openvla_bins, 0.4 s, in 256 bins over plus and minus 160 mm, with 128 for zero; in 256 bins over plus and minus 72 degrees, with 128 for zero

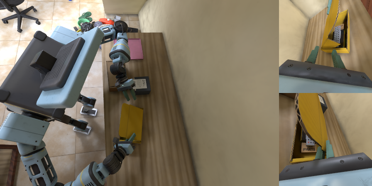R -40 257 868, 46 -44 77, 78 -21 -59, 7. L -52 36 923, 37 87 32, -81 14 56, 44. Base. Camera 1022, 12 -37 -92

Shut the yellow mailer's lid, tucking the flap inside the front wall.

128 128 128 128 128 128 3 135 147 58 161 105 123 102 128 128 128
